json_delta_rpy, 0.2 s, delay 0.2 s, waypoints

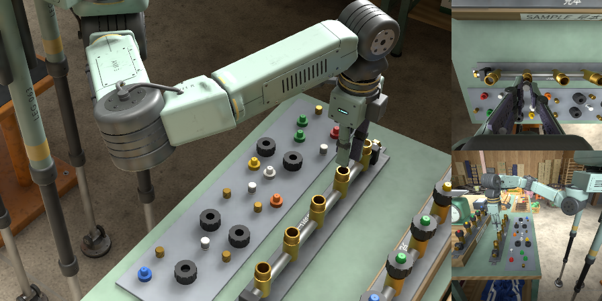R 671 71 123, 0 0 -100, 0 -100 0, 12. Camera 985 -719 916, -42 59 -69, 82 58 0

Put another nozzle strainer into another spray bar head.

{"arm": {"position": {"x": 0.1, "y": -0.5, "z": -3.9}, "rotation": {"roll": 0.1, "pitch": -0.3, "yaw": 0.1}, "grip": 0.07}}
